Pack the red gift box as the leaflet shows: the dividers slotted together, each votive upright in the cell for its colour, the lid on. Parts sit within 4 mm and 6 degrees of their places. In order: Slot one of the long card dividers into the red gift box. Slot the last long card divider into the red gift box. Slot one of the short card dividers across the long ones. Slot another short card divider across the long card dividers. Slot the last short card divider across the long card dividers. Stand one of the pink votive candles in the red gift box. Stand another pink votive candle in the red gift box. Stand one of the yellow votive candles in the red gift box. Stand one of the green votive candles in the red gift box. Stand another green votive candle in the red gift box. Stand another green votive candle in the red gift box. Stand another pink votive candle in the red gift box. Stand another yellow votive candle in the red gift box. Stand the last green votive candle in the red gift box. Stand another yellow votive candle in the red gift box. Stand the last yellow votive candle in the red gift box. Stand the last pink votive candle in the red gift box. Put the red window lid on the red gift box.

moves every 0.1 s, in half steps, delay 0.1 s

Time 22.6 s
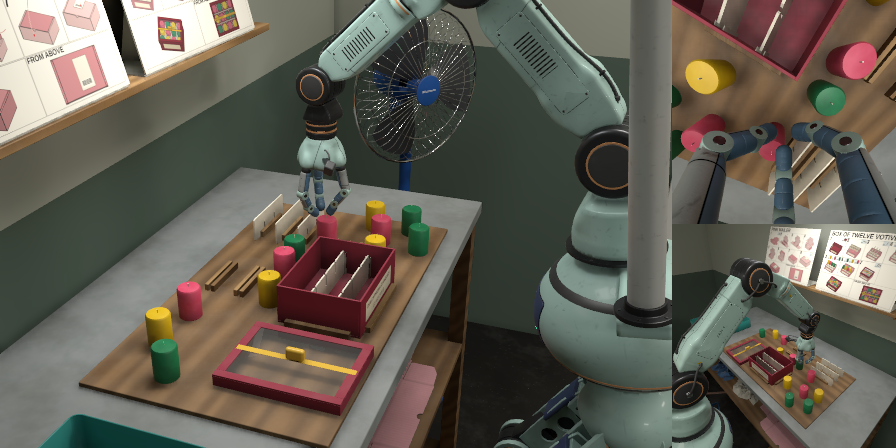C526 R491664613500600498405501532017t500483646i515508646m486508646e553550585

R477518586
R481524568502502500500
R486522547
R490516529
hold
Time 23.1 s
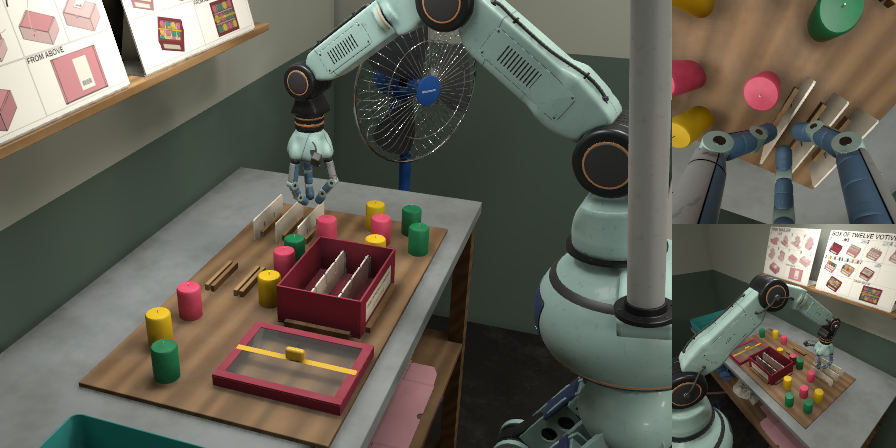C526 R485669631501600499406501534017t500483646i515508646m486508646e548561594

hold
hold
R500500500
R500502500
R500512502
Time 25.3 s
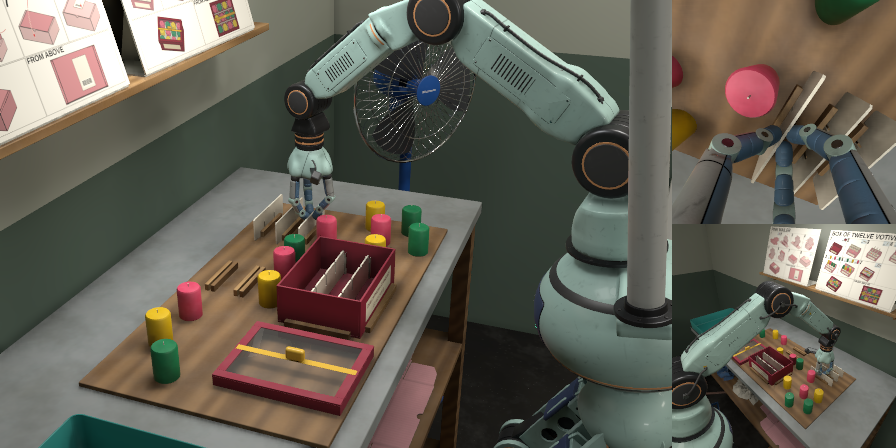C526 R485678632500600500406500534006t500489647i509506647m491506647e546565595

R500480500m505497500
R500458500t500506498i493495496m506496496
R502434494500496500500t500517492i479488486m518489486
R503418484500490500500t500526484i469482473m528483473
R505420458500476500500t500527481i467481469m531482470
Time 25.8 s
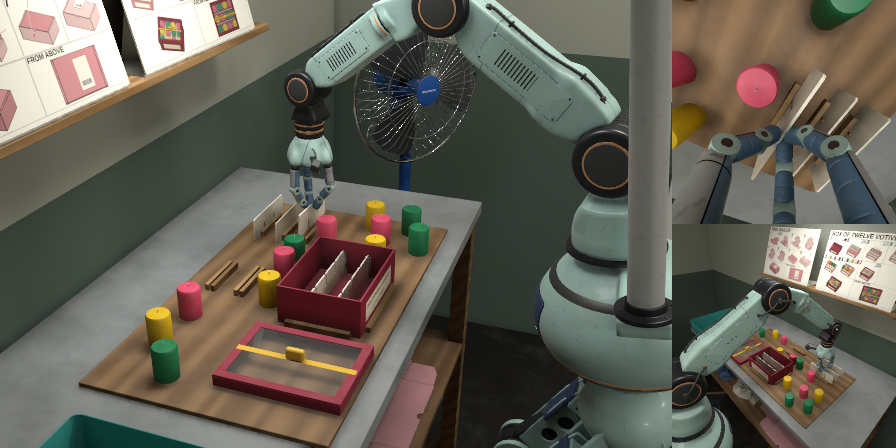C526 R485670632500600500405500533001t500489646i506504646m494504646e548561593

R509438431500462500500
R513464409500454500500t500526482i468482470
R514484399500452498500
R514496395500452498500t500525483
R514500395498452500500
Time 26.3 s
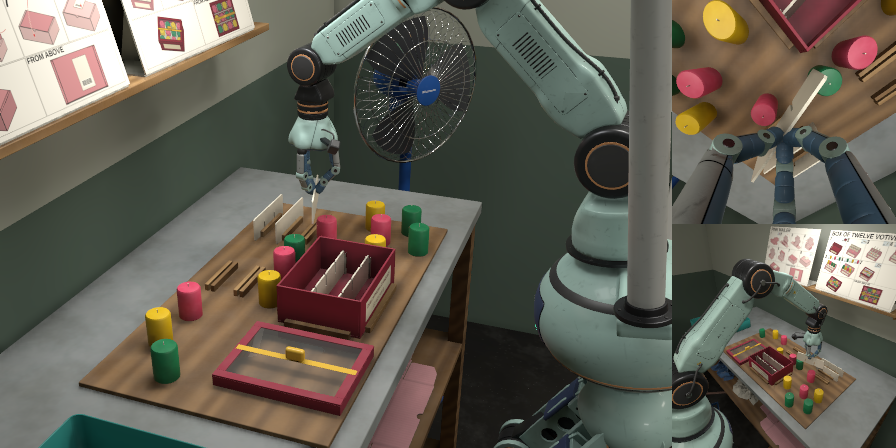C526 R488656610500600501400500494000t500491645i505504646m495504645e556545579

R514500393498452500500
R514500393498452500500
R514500393500452498500
R514500393500452498500
R514500395498452500500
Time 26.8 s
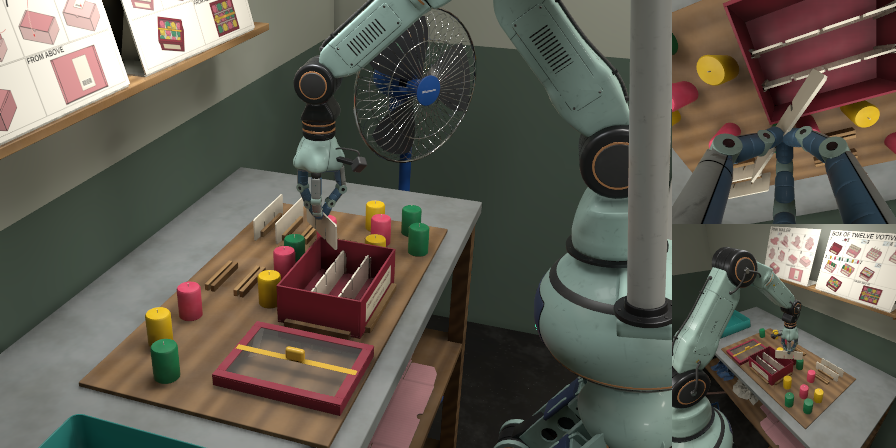C526 R492656580500600501413500451000t500491645i505504646m495504645e560539567

R512502401498454500500
R513502407498458498500
R511504415498464498500
R509504435498476500500
R507504455498488500500
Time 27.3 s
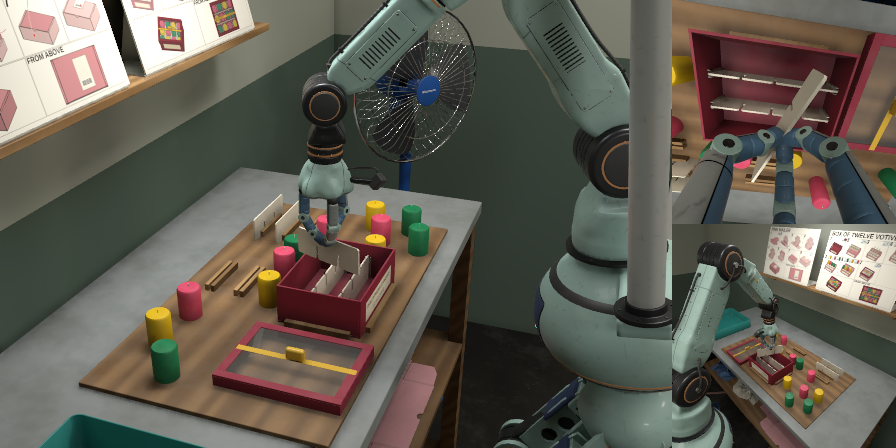C526 R496657555500600500438500422000t500491645i505504646m495504645e562537558

R502502476
R501500492500498500500
R500500500
hold
hold
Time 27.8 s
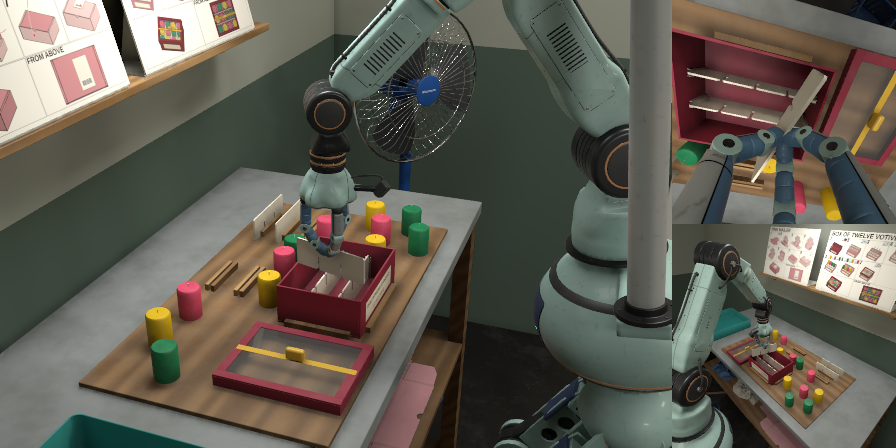C526 R496657551500600500441500420000t500491645i505504646m495504645e562537557

R498508498500500502500
R498516498502498506500
R500520498502494506500
R502518498500488502500
R500516500500478500500
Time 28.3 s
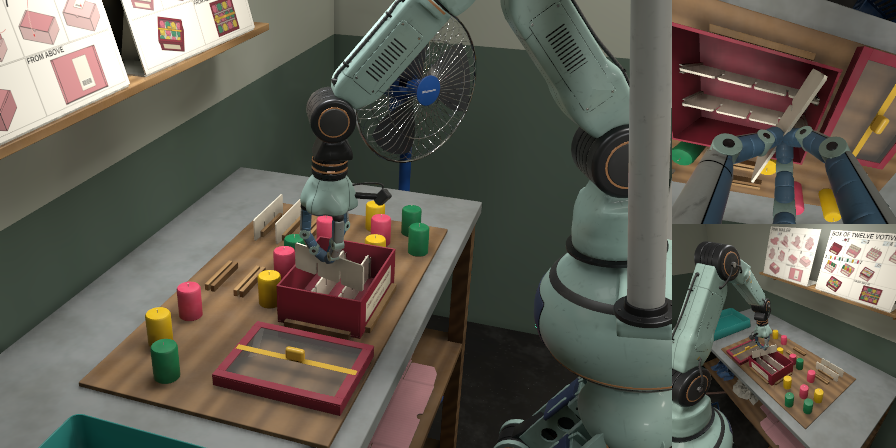C526 R496660550497600501443499418000t500491645i505504646m495504645e561538557

R500514500500470500500
R500512500500468500500
R502510500500472500500
R502510500500482500500
R500510500
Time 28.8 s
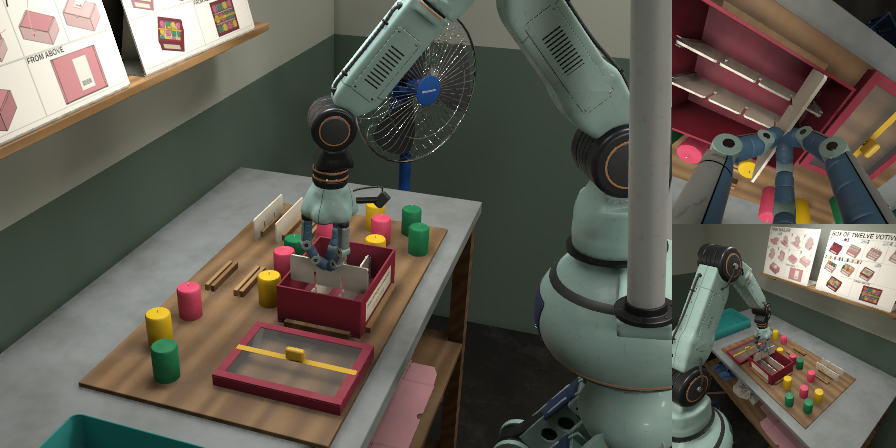C526 R496664550497600501466500406000t500491645i505504646m495504645e559539557

R500512500
R500514500
R500522500
R500528500
R500532500
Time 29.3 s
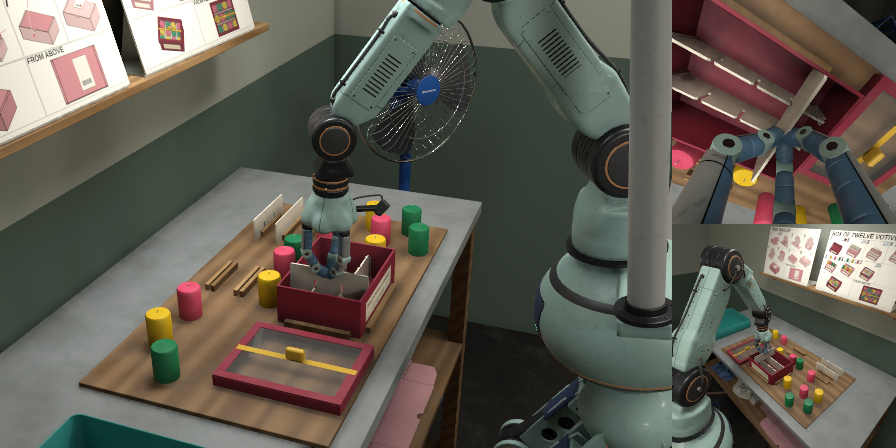C526 R496669550497600501467500406000t500491645i505504646m495504645e556542557

R500530500
R500526500
R500520500
hold
hold
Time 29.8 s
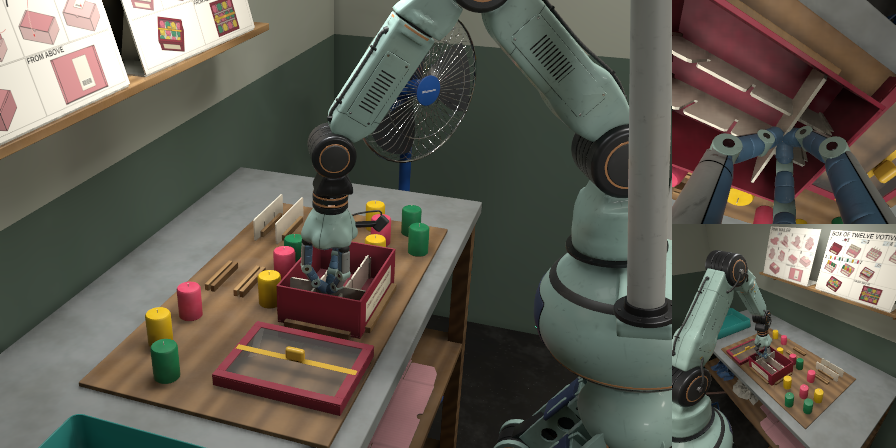C526 R496675550497600501467500406000t500491645i505504646m495504645e553544556

R500500500
hold
Rt500520488i475485479m524486480
Rt500507496i491494494m509495494
Rt500499500i501500500m499500500
Rt500497500i503502500m497501500
Rt500497500m497502500
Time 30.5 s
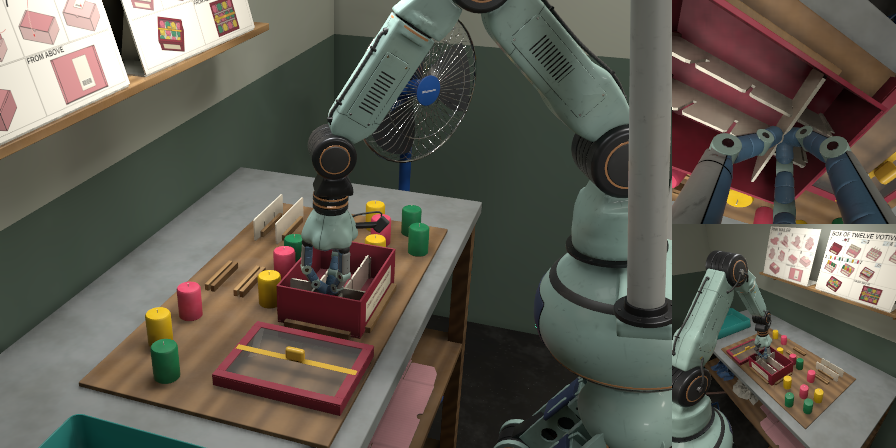C526 R496675550497600501467500406002t500489646i507504646m494504646e553545556

hold
hold
Rt500501500i502501500m498501500
R500496500i503501500m497501500
R500480502t500500501i504501500
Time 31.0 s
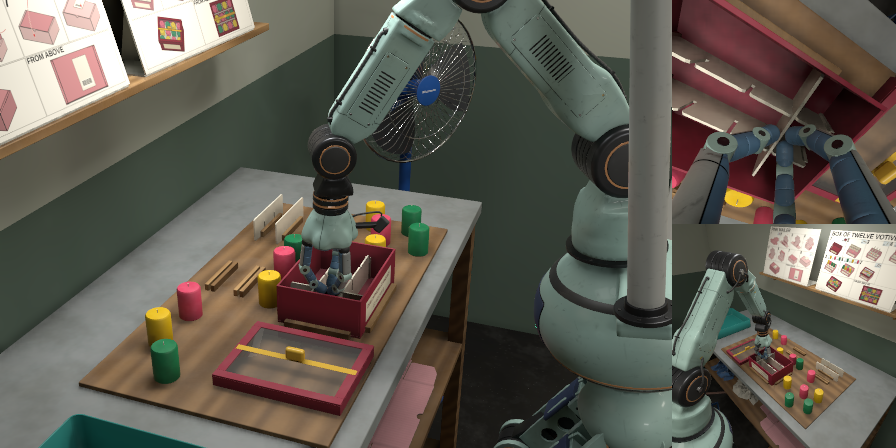C526 R496675550497600501467500406007t500487646i509506646m491506646e553544556

R498462506500504500500i503501501m497501501
R492450529500518500500t500499501
R484450557500536500500t500499500
R478468582500546498500
R475488594500552498500
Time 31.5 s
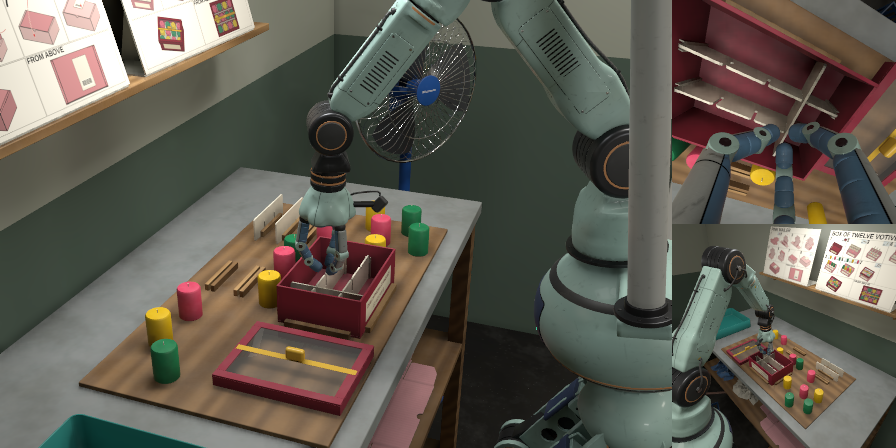C526 R494664559497600501450499413012t500486647i512507647m488507647e558541561

R472500599500554498500
R472500601500552500500
R472500601500552500500
R474500600500552500500
R474502600500554500500
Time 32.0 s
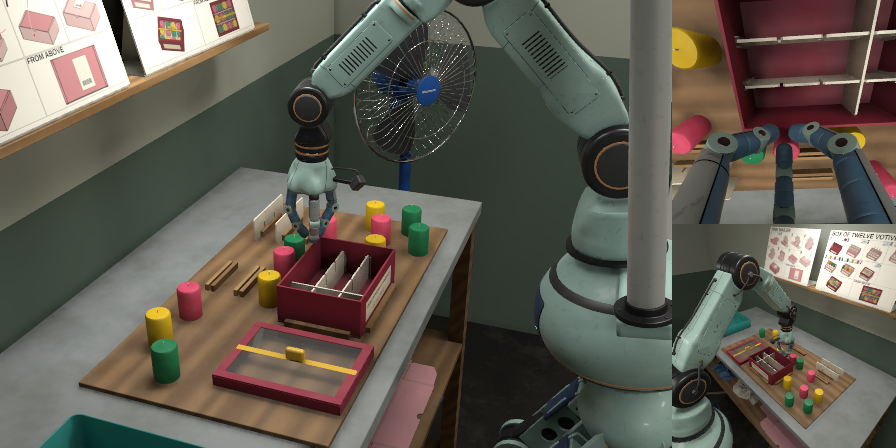C526 R487664586499600500415499448013t500486647i512507647m488507647e553547572

R474500600502554500500
R474500600502552500500
R472500601500552500500
R472502599500552500500
R474504600500554500500
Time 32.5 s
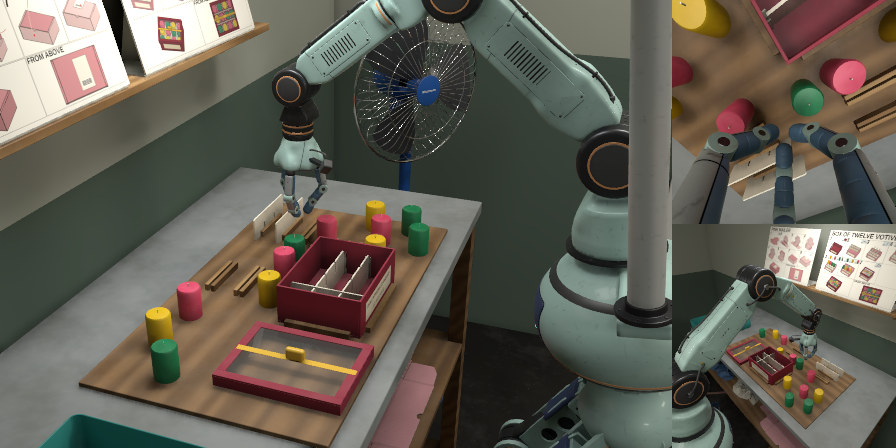C526 R479664613500600500400500495013t500486647i512507647m488507647e547557585

R475512594500550500500
R477520584500544500500
R483524564502530500500
R489522541502514502500
R494514521500506502500
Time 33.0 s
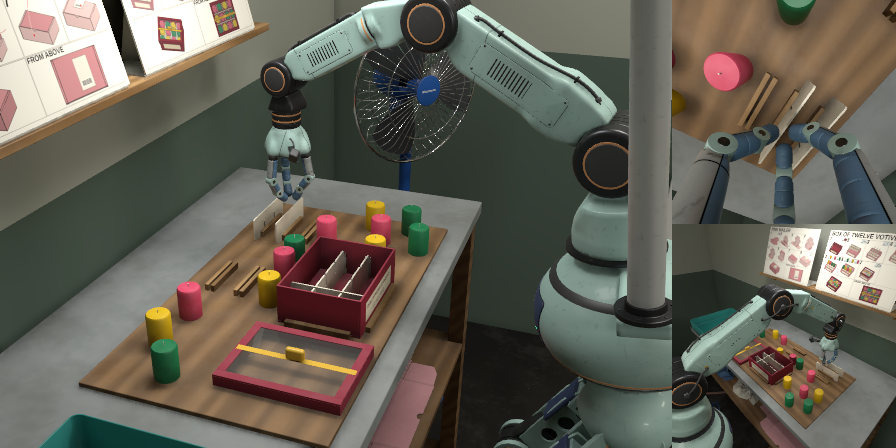C526 R474668635501600500405501533013t500486647i512507647m488507647e542571596

hold
hold
hold
hold
R500510500t500497500i502501500m497501500
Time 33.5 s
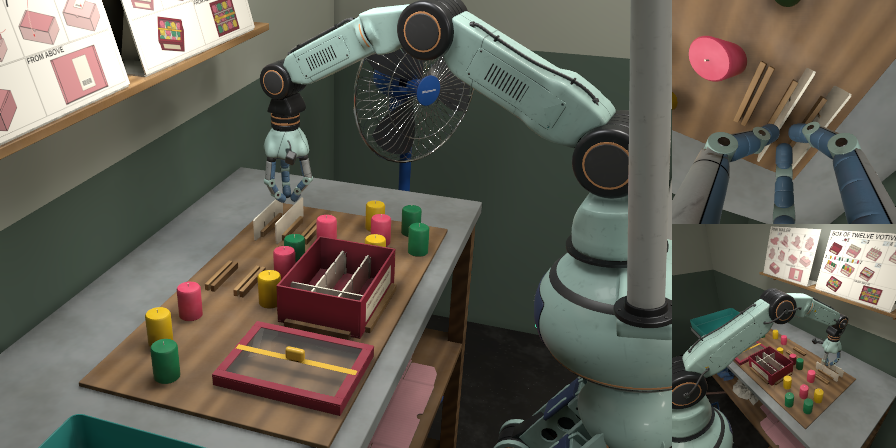C526 R473669636500600499406500534013t500486647i512507647m488507647e542572596

R500522500
R500530500m498501500
R500532502502498500500
R500528500
R500522500500500500500
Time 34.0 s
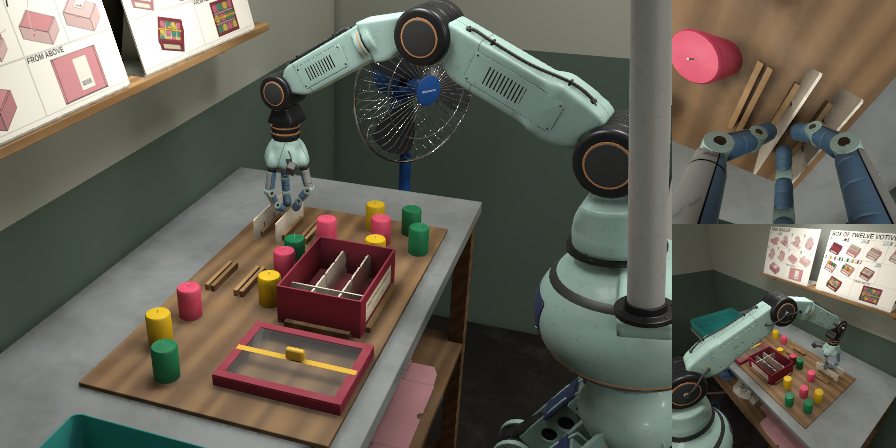C526 R473676636500600500406500533018t500483647i514508647m485508647e541575597

R500514500
hold
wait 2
R502500500t500505500i495497500m505498500
hold
R502500500t500505500m505497500
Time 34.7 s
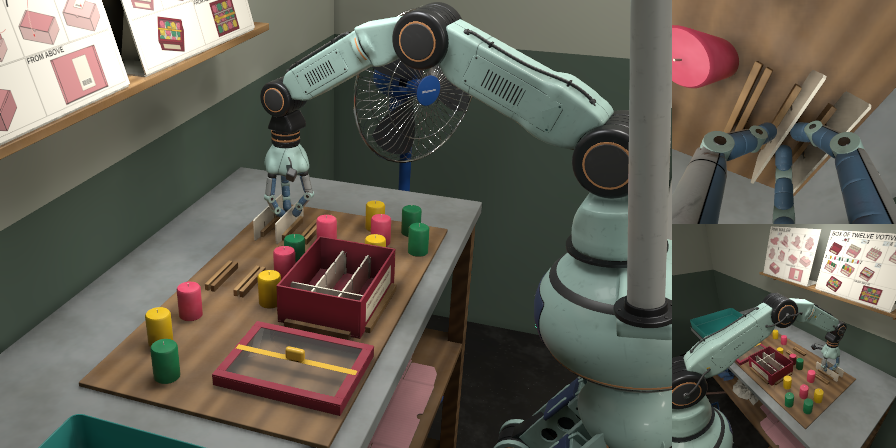C526 R473678636500600500406500533014t500485647i513507647m487508647e540576597

R502500500t500505500i495497500m505497500
Rt500505500i495497500m505497500
Rt500501500i499499500m505497500
Rt500502498i497498498m502498498
R500498500t500513493i485491490m514491490
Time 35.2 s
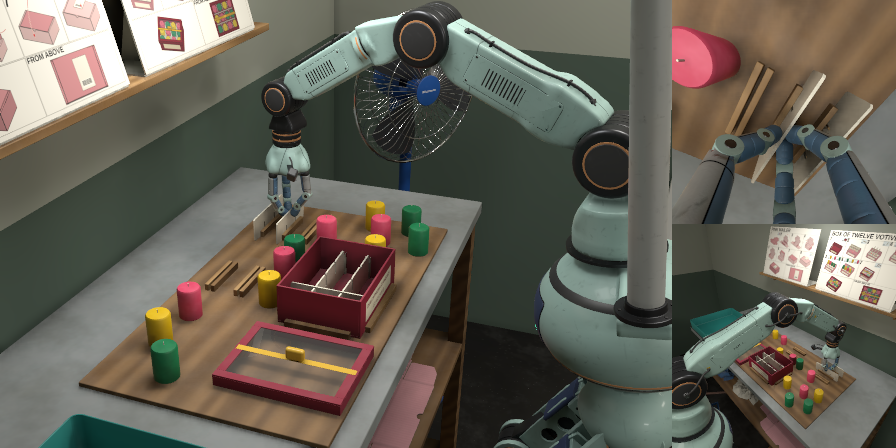C526 R473678636500600500406500533004t500489648i508505648m493505648e540576597

R500482500t500523486i473484479m525485479
R502460498t500529481i468480470m531481471
R504436494500498500500
R503418488500494500500i469481470m530481471
R511422465500478500500
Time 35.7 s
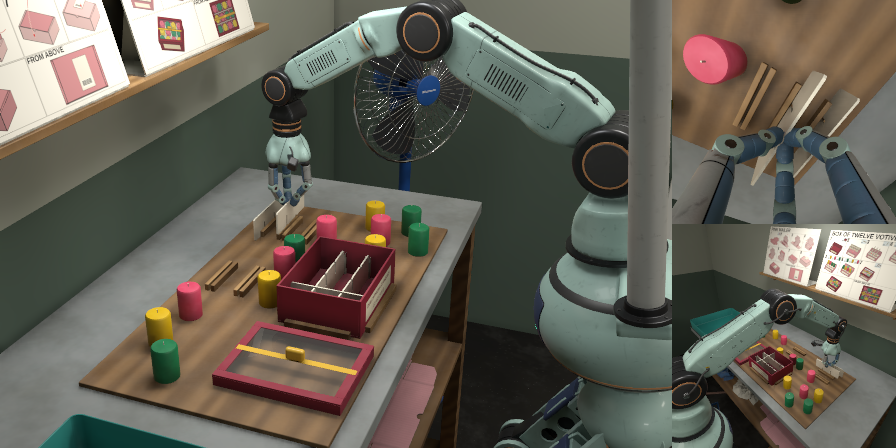C526 R474668635500600500405500532000t500491646i505504646m495504646e544568595

R521436440500462500500
R530460419500454500500t500526482
R533482407500452498500
R535496403498450498500
R536498401498450498500
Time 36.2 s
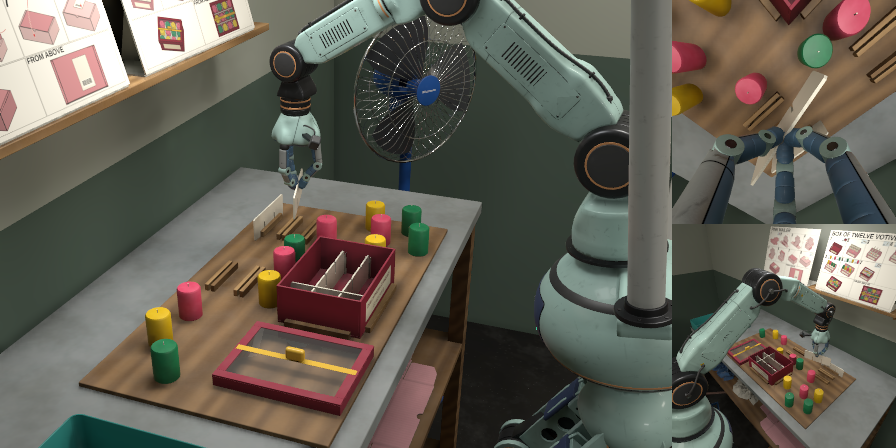C526 R481656616500600501400500496000t500492646i505504646m495504646e552551583

R537500403500450498500
R537500403500452500500
R537500403498452500500
R537500403498452498500
R535500403498452498500
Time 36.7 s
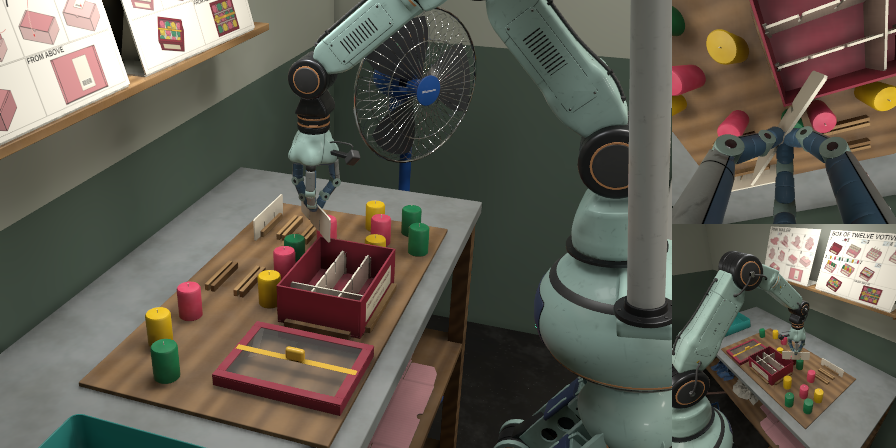C526 R491656590499600500413500451000t500492646i505504646m495504646e560541571

R533500407498454498500
R529502415500458500500
R528504424500464500500
R521504440498476498500
R515504459498488498500
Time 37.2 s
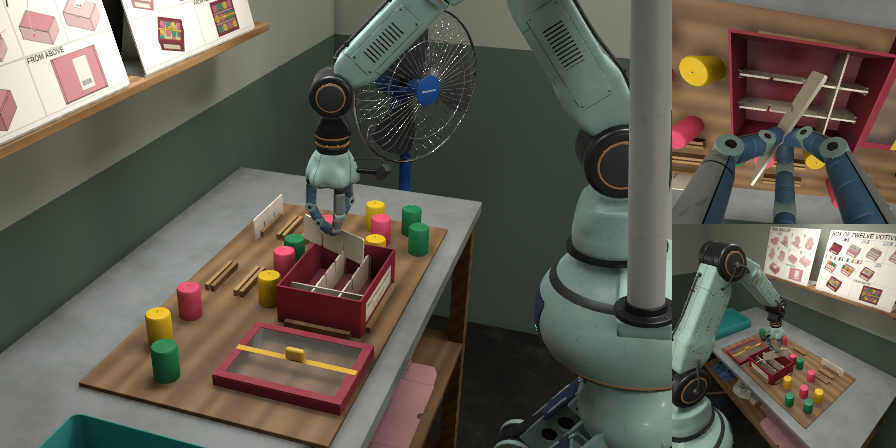C526 R499657567500600501437500422000t500492646i505504646m495504646e565536562

R508502479
hold
R500500500
hold
R500502500
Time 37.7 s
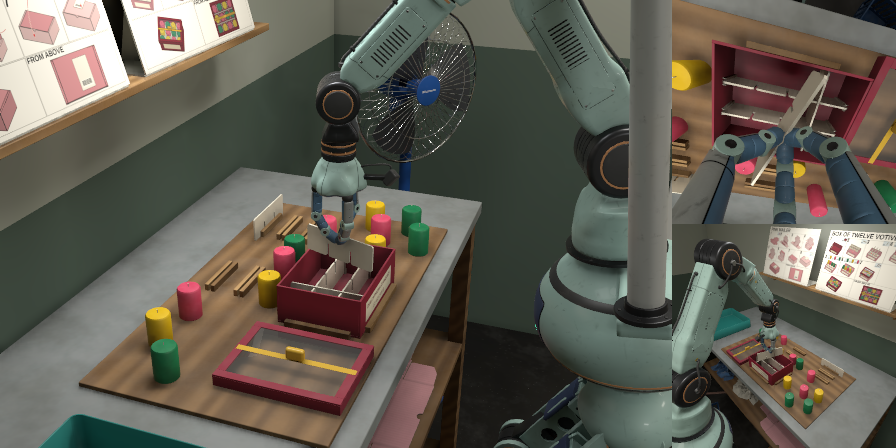C526 R501657563500600500440500420000t500492646i505504646m495504646e565535562

R498510498500500498500
R496518498500498496500
R498520498500494498500
R500518500500488500500
R502516500500476500500
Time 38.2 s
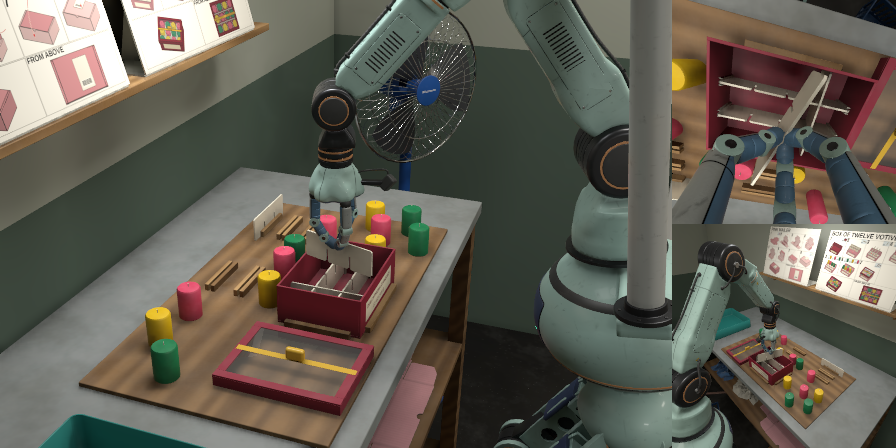C526 R500660562502600500443501418000t500492646i505504646m495504646e562538562

R500514500500468500500
R500512500500466500500
R500510500500470500500
R502510500500484500500
R502510500
